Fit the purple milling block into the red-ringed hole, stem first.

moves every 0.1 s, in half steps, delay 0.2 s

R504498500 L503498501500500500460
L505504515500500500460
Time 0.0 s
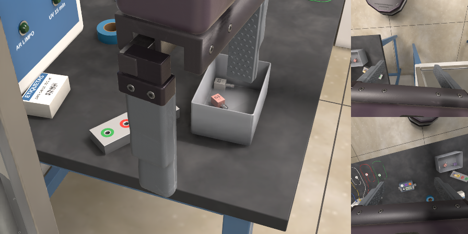C542 R554556447500600500451500413110e628476433 L504561314500600500452500413110e552480257

R502500499 L507516539500500500460
L510528564500504500460
L510538584500508500460
L510542592501512502460
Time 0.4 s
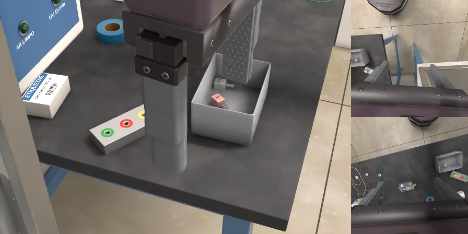C542 R554556447500600500451500413110e628476433 L505563319500600500451500413085e550480259

L512544593501516502460e478510585
L513546591500516500460e481514588
L512548589500516500460e482522590
L510550588503518501469e482536585
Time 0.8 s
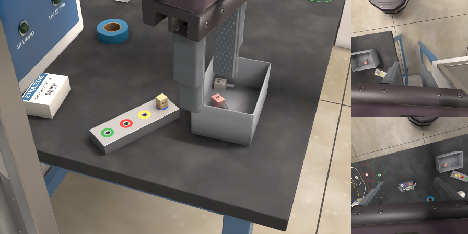C542 R553556447500600500451500413110e628476433 L507573340500600499443500418039e545482275

L510552588503518501500e484548585
L511554585501516502500
L510556584501518502500
L510558584501518502500
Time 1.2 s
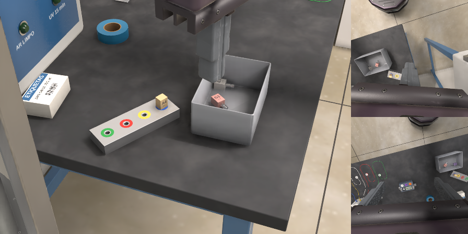C542 R554556447500600500451500413110e628476433 L509585360500600500432500426000e541489294

L509560582501518502500e513564591
L509562577503518501500
L508564575502518499500
L506556566500516500500e540576592
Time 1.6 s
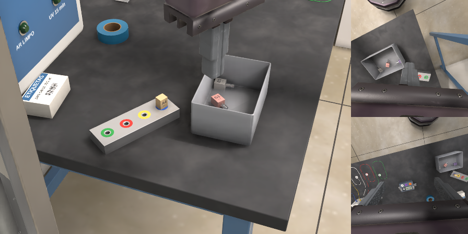C542 R554556447500600500451500413110e628476433 L511599379500600500423500436000e543500313

L507542548501512502500
L505524524501508502500
L503508505
hold
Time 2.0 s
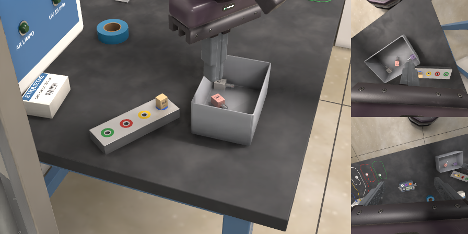C542 R554556447500600500451500413110e628476433 L512610392500600500416500445000e550514330

hold
hold
hold
hold
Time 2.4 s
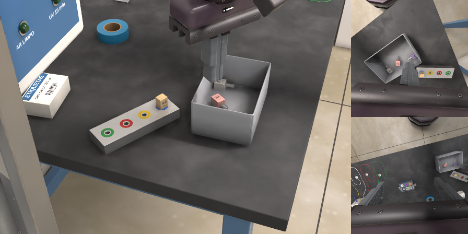C542 R554556447500600500451500413110e628476433 L512611393500600500416500446000e552516332

R503498497 L505496491
hold
hold
L504498494
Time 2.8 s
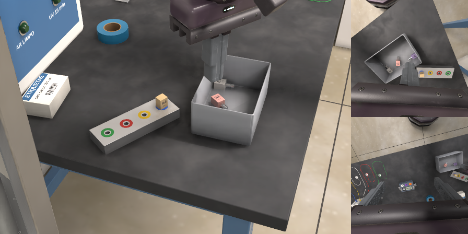C542 R554556447500600500451500413110e628476434 L512610393500600500416500446000e551515332

hold
hold
L502500495500510500500
L502502495500524500500e504514509
L502504495500538500500
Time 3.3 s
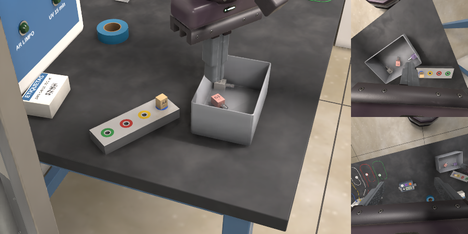C542 R554556447500600500451500413110e628476433 L512610392500600500416500446000e551515331

L502506495500548500500e504516509
Re490498498 L502506495502554499500
L504510494500554500500e509518509
L502508495501554502500e504524509
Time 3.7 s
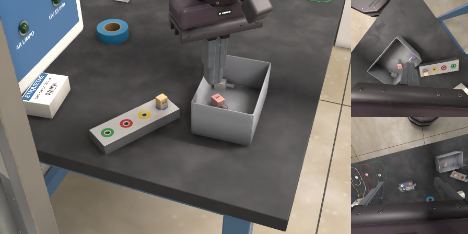C542 R554556447500600500451500413110e628477433 L512611392500600500404500470000e551516331

L504510494500554500500e505520511
L499514494500548500500e510516513
L501530493500542500500e513532514
L498546492500526500500e518546516
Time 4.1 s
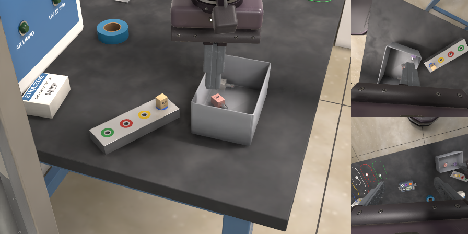C542 R554556447500600500451500413110e628476433 L512614392500600500401500512000e551518332

L498558490e524554520
L498550490e524550518
L498534492e522540514
L500520491e517528508
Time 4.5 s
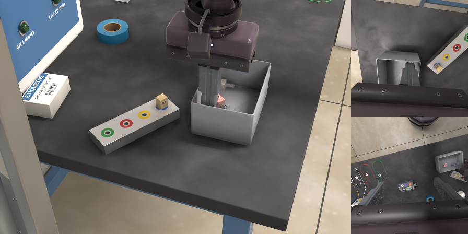C542 R554556447500600500451500413110e628476433 L511624392500600499405500532000e554526334

L503510492e510516508
Le508510503
hold
hold
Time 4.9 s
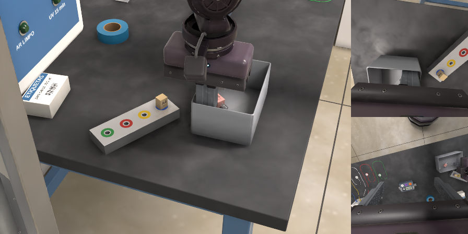C542 R554556447500600500451500413110e628476433 L510629391500600500405500532000e556530336

L508502494500516500500
L509502496500532500500
L511502495500544500500
L514502496500552500500e503502501
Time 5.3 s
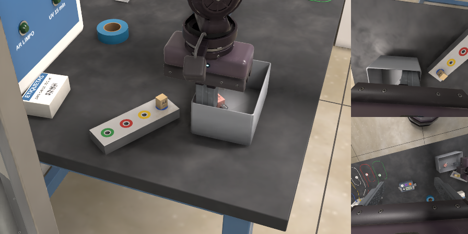C542 R554556447500600500451500413110e628476433 L510629391500600500407500536000e556530335

L514502496500556500500e505510502
L514502496499558498500e508510503
L515502495499558498500e507508506
L515502495500558500500e505510502
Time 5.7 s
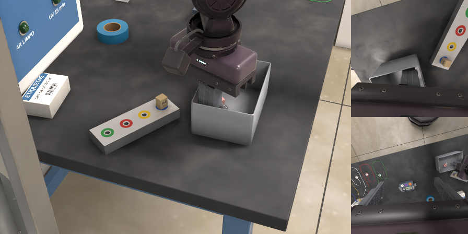C542 R554556447500600500451500413110e628476433 L512629392499600500427499568000e555528335

L513502494500558500500e505510502
L513502494499556498500e509510505
L513502494499556498500e507510506
L514502496500550500500e505510502
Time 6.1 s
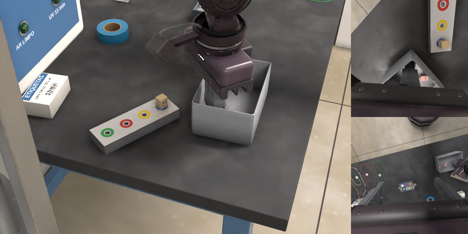C542 R554556447500600500451500413110e628476433 L513629392499600500463500593000e555528335

L516502497500514500500e506510504
L519502498499472498500e509512505
L521502497501450497500e503514503
L519502498502444499500
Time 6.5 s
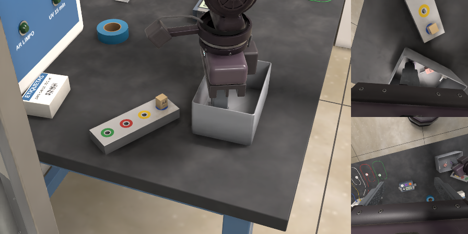C542 R554556447500600500451500413110e628476433 L515629393499600500491500600000e554528334

L516502497500442500500
L518502496499444498500
L518502496499444498500
L518502496500442500500
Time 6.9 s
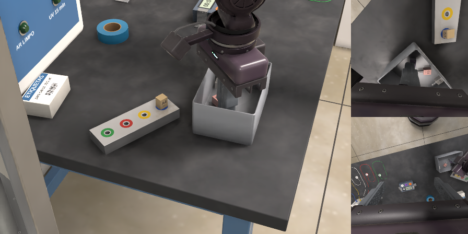C542 R554556447500600500451500413110e628476433 L518629393500600500452499588000e554530333

L518502496500442500500
L515502495499446498500
L514502496500456500500
L514502496500468500500
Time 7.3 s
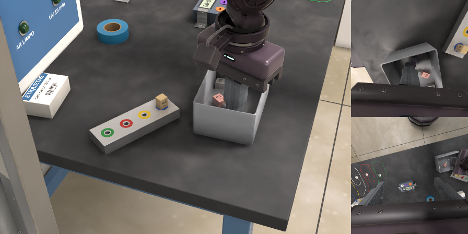C542 R554556447500600500451500413110e628476433 L521629394499600500420499560000e553532332

L509502496501482497500
L506500495
L505494496
L505488496
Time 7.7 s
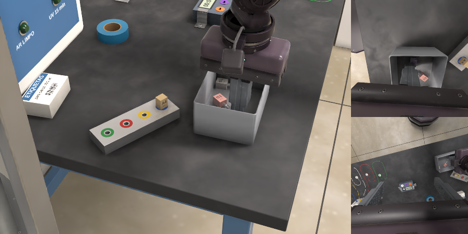C542 R554556447500600500451500413110e628476433 L522629394500600500407500537000e553533332

L506480504
L508480507
L507486506
hold
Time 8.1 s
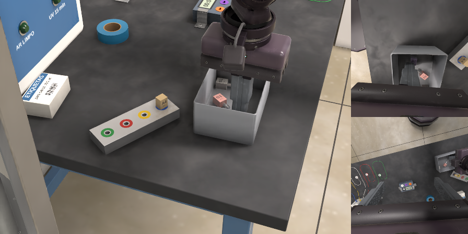C542 R554556447500600500451500413110e628476433 L523628395500600500407500537000e553532332

hold
hold
hold
hold
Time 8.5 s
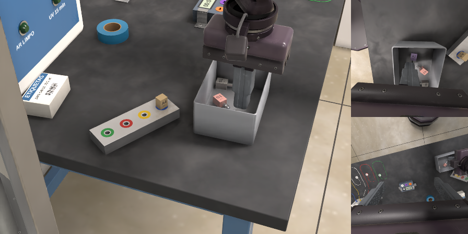C542 R554556447500600500451500413110e628476433 L524626396500600500407500537000e554531333

L498500492504500500521
L492502488510498498500
L488502484514496496500e470498463
L487502482516496492500
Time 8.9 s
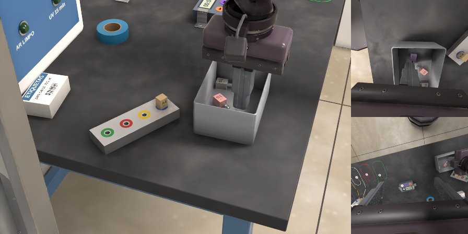C542 R554556447500600500451500413110e628476433 L523626396500600501407500537000e553531332

L491502480518496492500
L495504480517496494500
L499502483514498496500
L500502487512498497500
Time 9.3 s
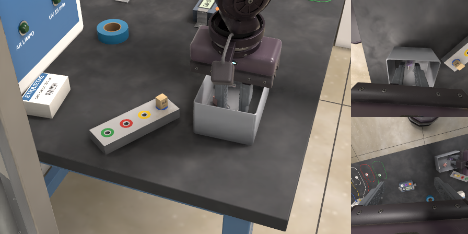C542 R554556447500600500451500413110e628476433 L520627393505599513406500535021e545531320

L501508493
L502514499
L503514503
L504512500
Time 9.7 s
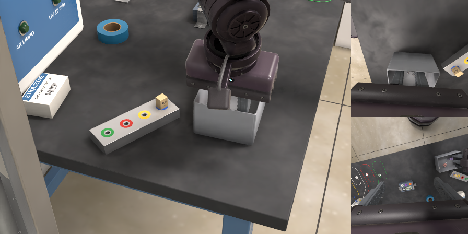C542 R554556447500600500451500413110e628476433 L519629391507598521406499533021e541533312

hold
L503500497502500499500
hold
hold
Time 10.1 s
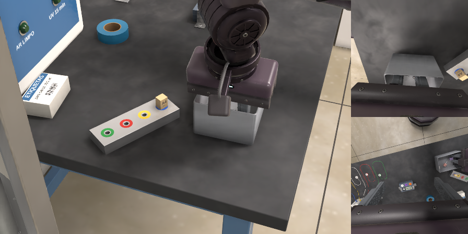C542 R554556447500600500451500413110e628476433 L520631391507598521406500533021e542535313

L501498497
hold
L501498497500500500479
hold
L503498497
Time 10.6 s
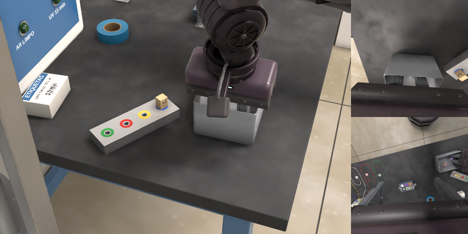C542 R554556447500600500451500413110e628476433 L520631391508597522406500533021e542535313

hold
hold
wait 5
L502498499
hold
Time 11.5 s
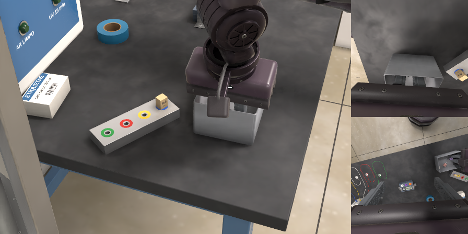C542 R554556447500600500451500413110e628476433 L520631391508597522406500533013e542535313

hold
hold
L502480495
L501462493
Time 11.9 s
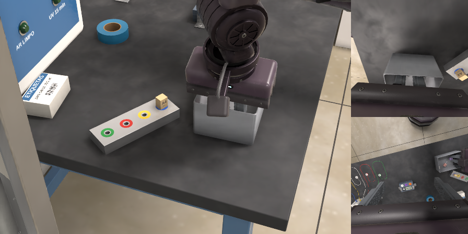C542 R554556447500600500451500413110e628476433 L520631392508597522406500533013e542535313

L498444492
L500436491501502502500
L497436493507514510500
L493444494513526518500
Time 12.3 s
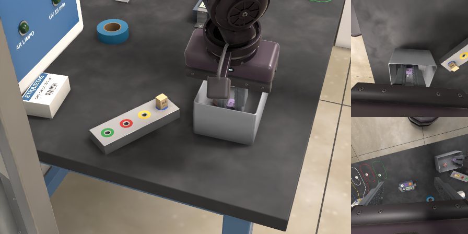C542 R554556447500600500451500413110e628476433 L519622391507597522406499533013e540531310

L487460495516536526500e486472456
L481474498517540532500
L477484497516540534500
L471488498514540535500
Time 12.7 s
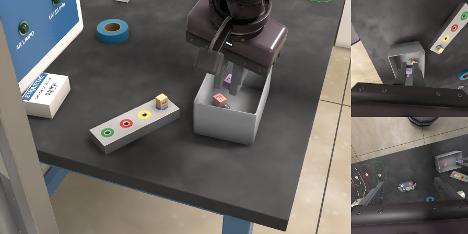C542 R554556447500600500451500413110e628476433 L517612390497595531417481552013e537524301

L467490500513540538500
L464494499512538541500
L463496497510536541500
L465496496509536542500
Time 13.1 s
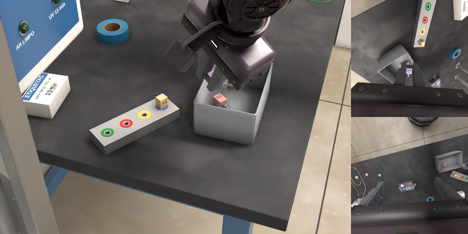C542 R554556447500600500451500413110e628476433 L509610390483588544445455570013e535522291

L466496498507534543500e500494485
L466496498505532544500
L464494499504532547500
L466496498502530547500
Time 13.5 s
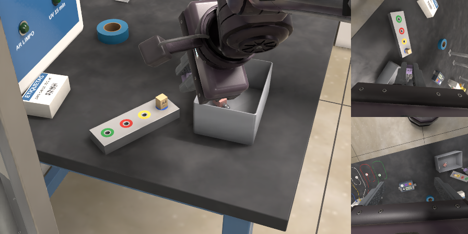C542 R554556447500600500451500413110e628476433 L501609390469578555483439577013e535521285

L468496497500528548500
L468498497498526549500
L466502498498524552500e502530499
L469506499496522553500e505550491
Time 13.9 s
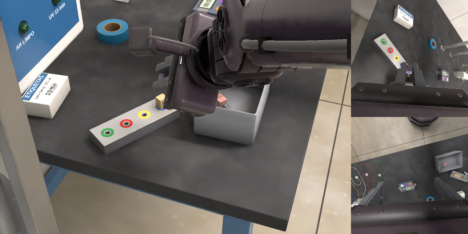C542 R554556447500600500451500413110e628476433 L493609390457563564524439576013e535521283

L470510496494520554500e506558495
L471514498494518554500e509556509
L476516500492516554500e510556517
L482518499490514555500e514560520
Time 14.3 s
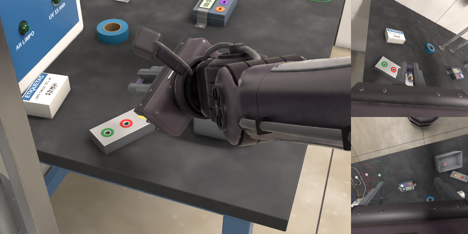C542 R554556447500600500451500413110e628476433 L486611390446546570557459571013e536529281

L488522497489512553500e516562526
L491524500491510548500e521562532
L497526499495504531500e520552528
L501522497498500514500
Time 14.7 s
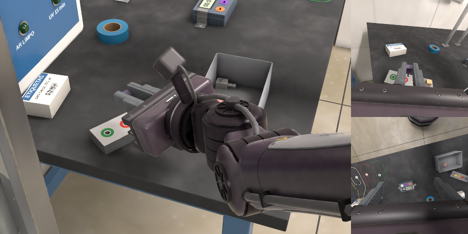C542 R554556447500600500451500413110e628476433 L481616390438528573574491566013e538541285

L503512497
hold
hold
hold
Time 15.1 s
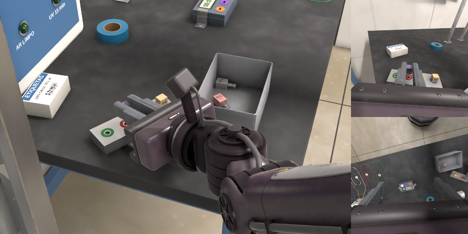C542 R554556447500600500451500413110e628476433 L481620390436523573575500566013e541548288

hold
hold
L501498502
hold
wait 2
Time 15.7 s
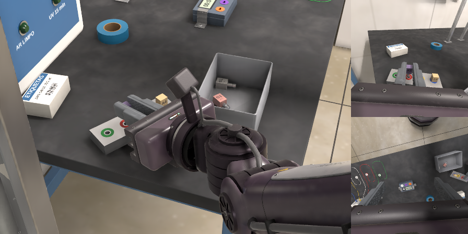C542 R554556447500600500451500413110e628476433 L481620390436523573575500566013e541548288

hold
L501502497
L501508497
L502508499
L502506499
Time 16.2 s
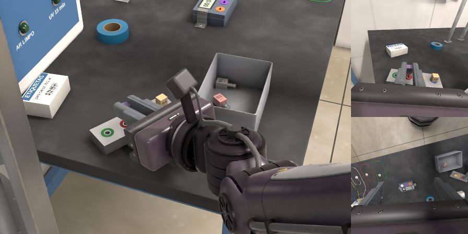C542 R554556447500600500451500413110e628476433 L481621390436523573575500566013e541549289

L502508499
L502508499
L504508498
L504508498
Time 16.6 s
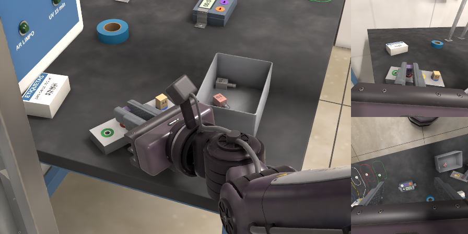C542 R554556447500600500451500413110e628476433 L481623390436523573575500566013e542551290

L502508499
L501504497
hold
hold
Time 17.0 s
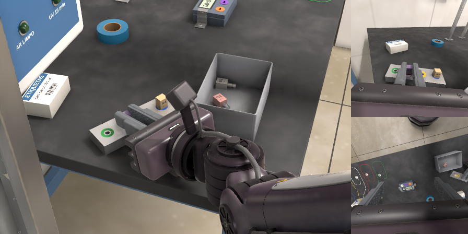C542 R554556447500600500451500413110e628476433 L481625390436522574575500566013e543552291

L501500497498500501513
L502498499
hold
hold
hold
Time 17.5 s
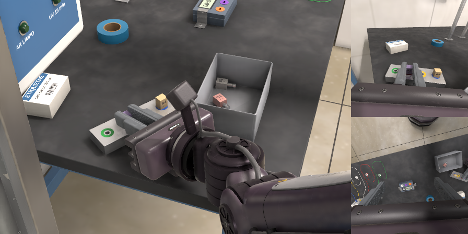C542 R554556447500600500451500413110e628476433 L481625390436522573575500566013e543552291

L504496498
hold
hold
hold
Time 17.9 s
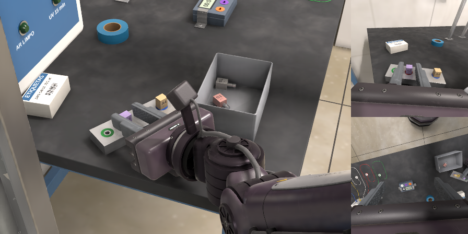C542 R554556447500600500451500413110e628476433 L481625390436523573575500566026e543552291

L507480492
L514462483
L521444475e485468449
L528432470e488466440
L529424467
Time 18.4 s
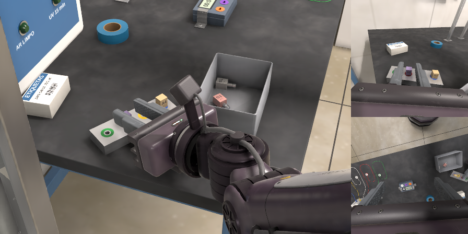C542 R554556447500600500451500413110e628476433 L482621388436523573575500566026e541549287

L528428470
L519454480
hold
hold
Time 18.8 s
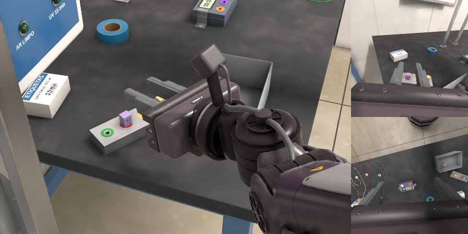C542 R554556447500600500451500413110e628476433 L488606381436523573575500566026e539539273

L501498502
hold
hold
hold
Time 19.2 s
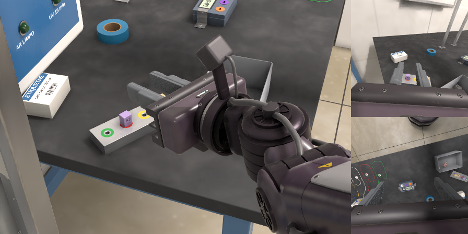C542 R554556447500600500451500413110e628476433 L489604381436523573575500566026e539538271

hold
hold
hold
hold
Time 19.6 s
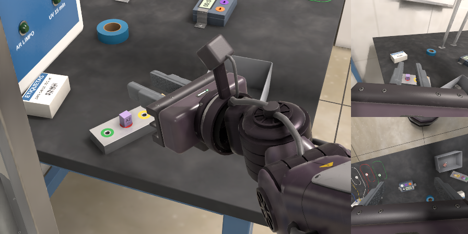C542 R554556447500600500451500413110e628476433 L489604381436523573575500566026e539538271

hold
hold
hold
hold
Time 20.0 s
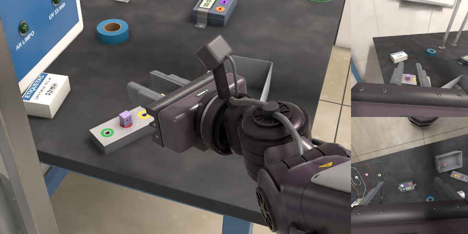C542 R554556447500600500451500413110e628476433 L489604381436523573575500566026e539538271

hold
hold
hold
hold
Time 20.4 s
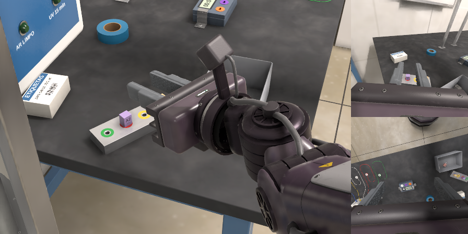C542 R554556447500600500451500413110e628476433 L489604381436523573575500566026e539538271

done
